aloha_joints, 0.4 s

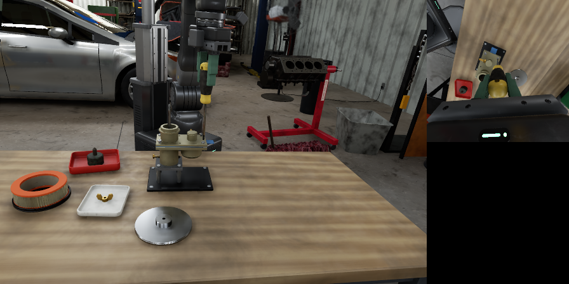R joints 32 17 72 0 91 -107, 398 -288 301, -1 0 -100, 96 -26 -1, 32. Torso joints 385. Base. Camera 863 -846 439, -56 73 -39, 77 63 7
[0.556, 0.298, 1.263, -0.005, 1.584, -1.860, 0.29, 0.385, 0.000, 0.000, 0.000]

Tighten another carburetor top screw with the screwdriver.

[0.558, 0.304, 1.272, -0.003, 1.573, -2.062, 0.20, 0.385, 0.000, 0.000, 0.000]
